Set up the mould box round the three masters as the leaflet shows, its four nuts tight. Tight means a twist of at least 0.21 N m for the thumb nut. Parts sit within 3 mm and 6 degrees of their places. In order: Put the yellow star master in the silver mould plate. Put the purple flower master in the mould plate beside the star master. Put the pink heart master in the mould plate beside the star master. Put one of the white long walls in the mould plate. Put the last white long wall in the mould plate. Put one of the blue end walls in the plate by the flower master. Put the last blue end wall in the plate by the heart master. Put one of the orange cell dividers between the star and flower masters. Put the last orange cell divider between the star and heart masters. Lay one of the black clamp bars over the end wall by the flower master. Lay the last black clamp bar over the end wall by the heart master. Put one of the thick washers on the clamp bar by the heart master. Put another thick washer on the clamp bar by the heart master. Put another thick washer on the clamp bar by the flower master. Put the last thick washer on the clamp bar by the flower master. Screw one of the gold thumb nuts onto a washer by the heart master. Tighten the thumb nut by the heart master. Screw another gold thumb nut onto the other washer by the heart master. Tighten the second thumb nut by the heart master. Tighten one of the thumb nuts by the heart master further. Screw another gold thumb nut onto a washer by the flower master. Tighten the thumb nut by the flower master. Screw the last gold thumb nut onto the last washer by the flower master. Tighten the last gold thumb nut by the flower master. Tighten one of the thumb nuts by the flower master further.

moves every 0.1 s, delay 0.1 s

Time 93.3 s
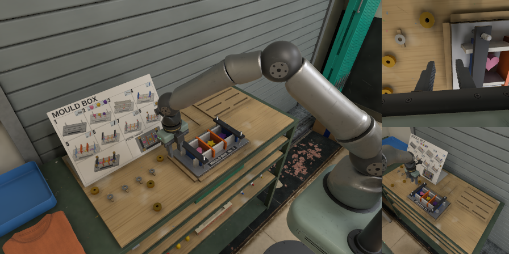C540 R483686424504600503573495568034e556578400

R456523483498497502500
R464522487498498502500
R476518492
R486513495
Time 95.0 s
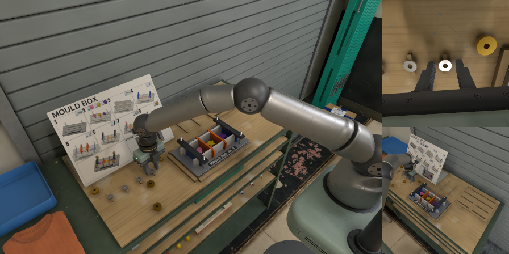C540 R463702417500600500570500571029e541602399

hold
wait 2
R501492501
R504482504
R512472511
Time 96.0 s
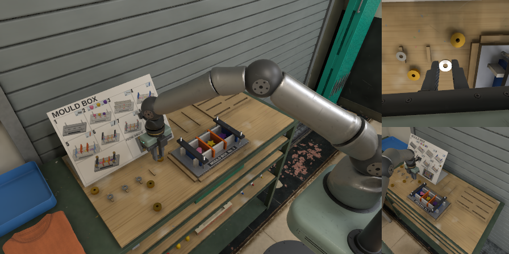C540 R473685427499600500570500571020e552585404

R534477533
R530486530
R525494525
R516502516
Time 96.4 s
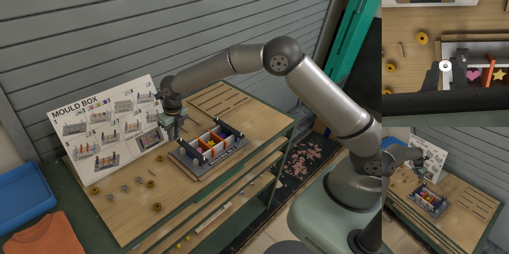C540 R487677441500600500570500571020e561576409

R508507508
R503506503
hold
hold
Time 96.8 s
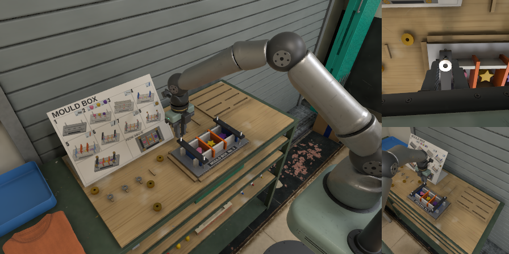C540 R490679444500600500570500571020e562576410

hold
R500503500
R500507500500500501500
R500510500
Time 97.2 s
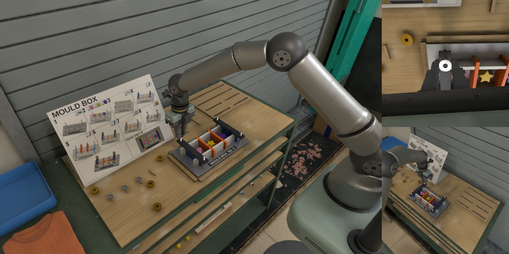C540 R490680444499600500570500571020e562577411

R500511500
R500512500
R500512500
R500507499
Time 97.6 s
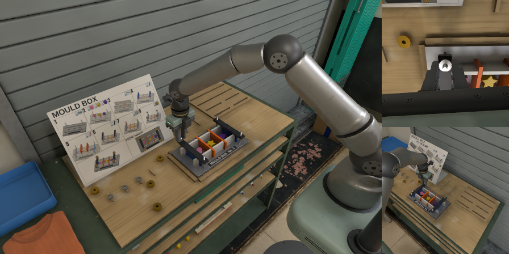C540 R490686444499600500570500571020e560579412

hold
R500500500
hold
R500500500500500500511
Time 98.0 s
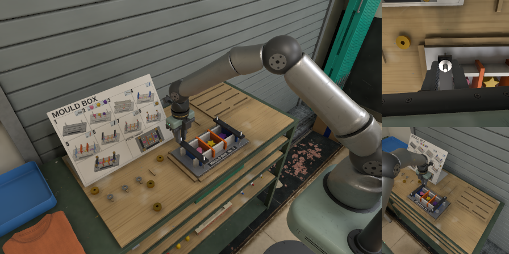C540 R490686444499600500570500571020e560579411

hold
hold
hold
R500490500
R499481499
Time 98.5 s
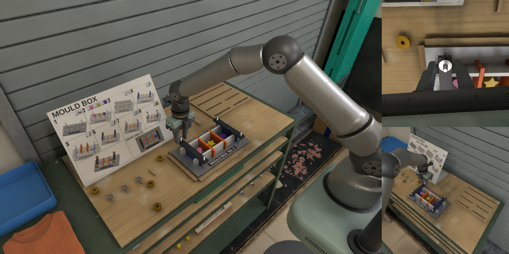C540 R490686444499600500570500571031e560579411

R494480494
R486486487500500500503
R474497475
R463508465
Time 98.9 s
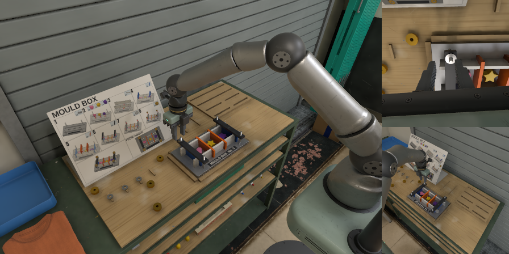C540 R487678441499600500570501571033e561577409

R458516460500500499500
R457520459
R458523460
R459525462
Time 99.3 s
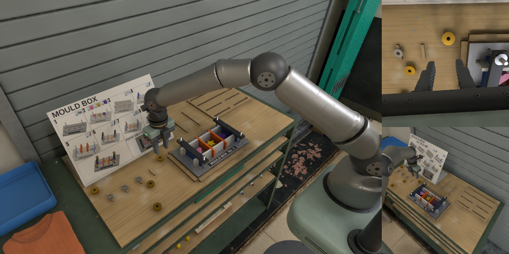C540 R470684425500600500570500571034e549589402

R465524466
R472522472
R481517482
R489513490
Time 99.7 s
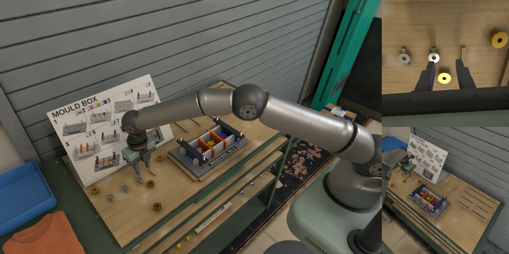C540 R454694410500600500570500571034e539607394

R495507496
hold
hold
hold
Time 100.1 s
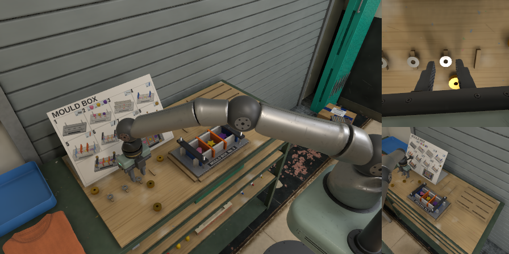C540 R451698407500600500570500571034e537613393

R500504501
R500508501
R500509500
R500507500
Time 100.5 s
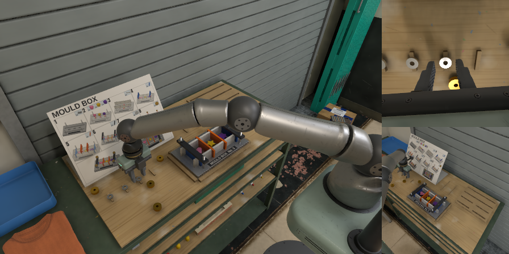C540 R451700407500600500570500571034e536614393

R500505500
hold
hold
R500499500500500500465
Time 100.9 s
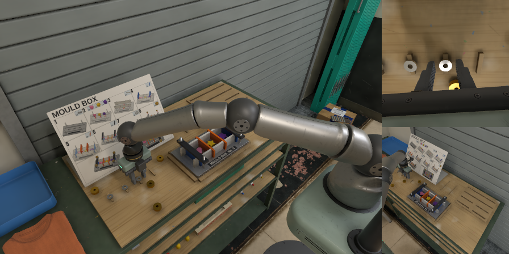C540 R451702407500600500570500571034e536615393

hold
R500500500
hold
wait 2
R504493501
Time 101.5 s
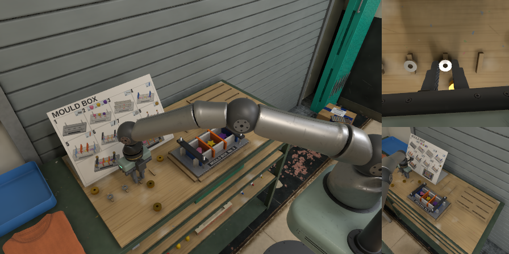C540 R451702407500600500570500571020e536615393

R510485502
R523478505
R538476507
R549474509
